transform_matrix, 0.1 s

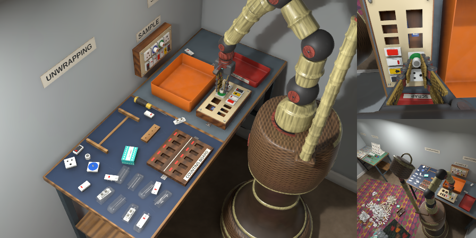R 375 -219 88, 0 0 -100, 94 -35 0, 22. Base. Camera 248 1228 1474, 16 -64 -75, -97 -24 0
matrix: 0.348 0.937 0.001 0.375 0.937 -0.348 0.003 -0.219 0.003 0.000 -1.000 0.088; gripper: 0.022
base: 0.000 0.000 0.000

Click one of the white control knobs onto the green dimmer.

matrix: 0.348 0.938 0.002 0.375 0.938 -0.348 0.002 -0.219 0.003 0.001 -1.000 0.084; gripper: 0.000
